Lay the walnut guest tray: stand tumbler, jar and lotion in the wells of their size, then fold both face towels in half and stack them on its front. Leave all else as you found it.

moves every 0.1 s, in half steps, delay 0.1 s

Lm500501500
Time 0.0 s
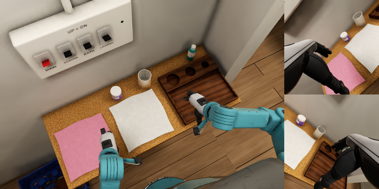C567 R552731330500600500464500593096t515488623i521606624m504606625e627714312 L473736295500600500536500407096t515512623i521394624m504394625e471738222

R508500512t500505501i500495501m500495500 L484496511t500494501i500506501m500506500
R521500533 L462492527t500489501i500511501m500512500
R533500556t500504501i500495501m500495500 L439488545t500489501i500512501m500512500
R541500572t500505500i500495500m500495500 L423484556t500487500i500512500m500512500
R546498581m500495500 L417482560t500488500i500511500m500512500
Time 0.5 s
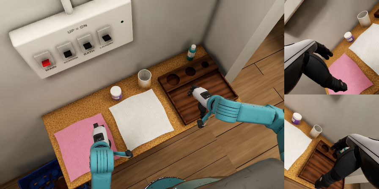C567 R558731341501600500464500593090t515494624i521598626m504600625e635710311 L462734303500600500536500407075t515499625i521409626m504408625e465735229

R547498582t500512502i500494501 L415482559t500488500i500511500m500512500
R546498579t500501500i500500499 L430484550t500498500i500501500m500504500
R544498574i500501500 L449488537t500488499i500506499m500503499
R537498562 L469494521t500499500i500503500m500503500
R527498544502502501500i500501500 Lt500496500i500505500m500505500
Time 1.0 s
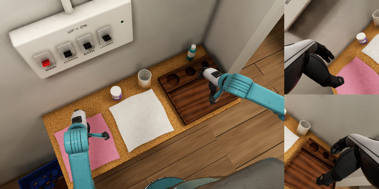C567 R569730359501600500463501593083t515498625i521596625m504597625e642704311 L446730314500600500536499407052t515485624i521419625m504418625e458730238

R516500524 Lt500494500i500505500m500502500
Lt501477496i500515498m500506499
Lt500497500i500503500m500502500
Lt500507501i500496501m500500501
hold
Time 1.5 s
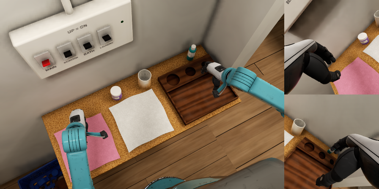C567 R572730363500600500464500593084t515497624i521596625m504597625e644702310 L445730315500600500536500407038t515478624i521426625m504423625e458729238

R500500500 Li500496500m500499500
R500502500 Lt500502500
R499510502e500510500 L500510500e496508500
R499524502e496530500 L500524500e494522499
R500540500e494550499 L500540500e492536499
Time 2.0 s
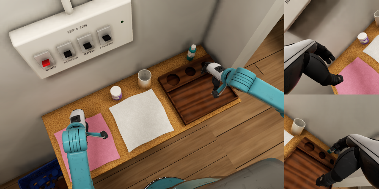C567 R571733363500600500464500593084t515497624i521596625m504597625e644705310 L446733315500600500536500407046t515484625i521423625m504423625e457731238

R500552500e494558498 L499550502e493544497
R500554500e496558498 L499554502e493546495
R500550500e496554498 L500550500e494546498
R500544500e497552501 L500544500e494544499
R500542500e497550503 L500544500e493544501
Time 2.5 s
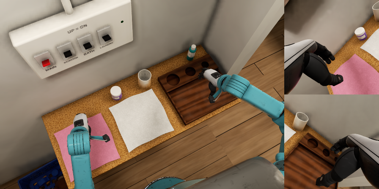C567 R572746363500600500464500593084t515497624i521596625m504597625e643720310 L446746315500600500536500407046t515484625i521422625m504423625e455743237

R498544499e497550503 L500544500e493544501
R500544500e497550503 L500542500e493544501
R500542500e497550503 L498542499e492542503
R500538500e497550503 L498538499e490542502
R500528500e495548507 L500530500e488538508
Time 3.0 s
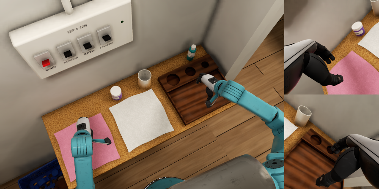C567 R571756363500600500464500593084t515497624i521596625m504597625e643731310 L445756315500600500536500407046t515484625i521422625m504423625e454753237

R500514500e495534507 Le488524508
Re497514503
R500498500 L501498498
hold
hold
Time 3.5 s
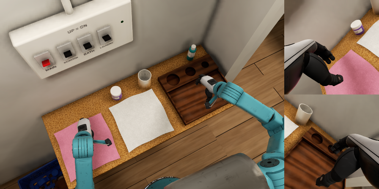C567 R571758363500600500464500593084t515497624i521596625m504597625e642737311 L446758315500600500536500407046t515484625i521422625m504423625e452758238

hold
B502501502
B510507510
B523516522
B534523532
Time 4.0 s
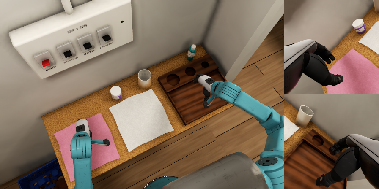C567 R567759365500600500462500593084t515497624i521596625m504597625e639737313 L442758314499600500538500408046t515484625i521422625m504423625e450758238

B536525535
B530521530
B518512518
hold
hold
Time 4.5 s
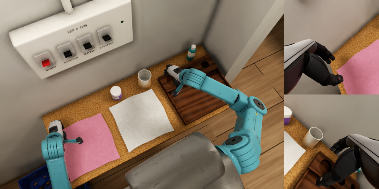C567 R536759377501600500453500588084t515497624i521596625m504597625e613737333 L417759313500600500547500412046t515484625i521422625m504423625e433758238

hold
hold
hold
hold
hold
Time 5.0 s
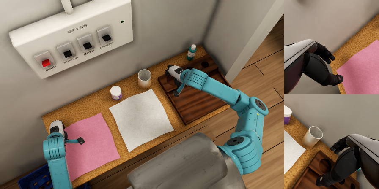C567 R538759376500600500454500589084t515497624i521596625m504597625e614737332 L419759313500600500547500412046t515484625i521422625m504423625e434758237

R482504508500490500500t500503500i500498500m500499500
R461510519500480500500t500508501i500495501m500497500
R444514528500472500500t500503500i500498500m500499500
R437516533500466500500t500498500i500501500
R433518532502464501500
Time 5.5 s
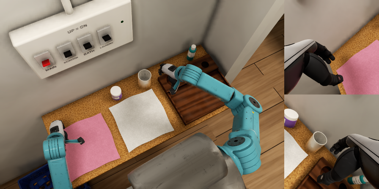C567 R529761380501600500440500580077t515502625i521593626m504595625e609738335 L419759313500600500547500412046t515484625i521422625m504423625e434758238

R433518532501464503500i500501500
R434518531499466502500
R439516529500468500500
R452512523502474501500
R467508518502482501500
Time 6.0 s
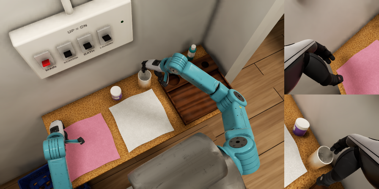C567 R511766389500600500418501557081t515499625i521595626m504595625e592737342 L418759313500600500547500412046t515484625i521422625m504423625e434758238

R483504509
hold
hold
hold
hold
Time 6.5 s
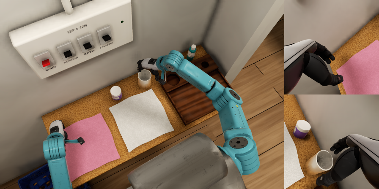C567 R509766390500600500416500554081t515499625i521595626m504595625e589737342 L419759313500600500547500412046t515484625i521422625m504423625e434758238

hold
R485518510500498500500
R468536519
R469550517
R483554509
R496552502
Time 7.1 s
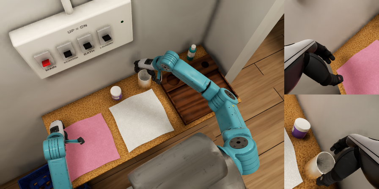C567 R504774393500600500415501553081t515499625i521595626m504595625e584739342 L418759313500600500547500412046t515484625i521422625m504423625e434758238

R500542500
R500526500
hold
hold
hold
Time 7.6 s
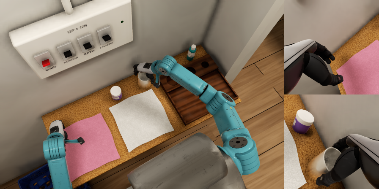C567 R504781393500600500415500553081t515499625i521595626m504595625e583741340 L419759313500600500547500412046t515484625i521422625m504423625e434758238

Rt500504500i500496500m500495500
hold
Rt500504500i500496500m500495500
Rt500504500i500496500m500495500
Ri500496500m500495500
Rt500504500i500496500m500495500
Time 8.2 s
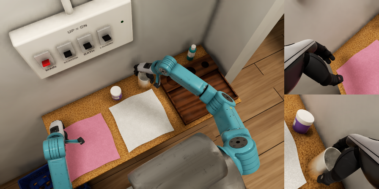C567 R504781393500600500415500553071t515503625i521590626m504589625e584741340 L419759313500600500547500412046t515484625i521422625m504423625e434758238

Rt500503500i500496500m500495500
Rt500504500i500496500m500495500
Rt500499500i500496500m500501500
Rt500507500i500496500m500498500
Rt501524498i500486499m500492499
Rt502540492i499477496m500486497
Rt503542490i499474495m500485496
Rt503543489i499472494m500483496
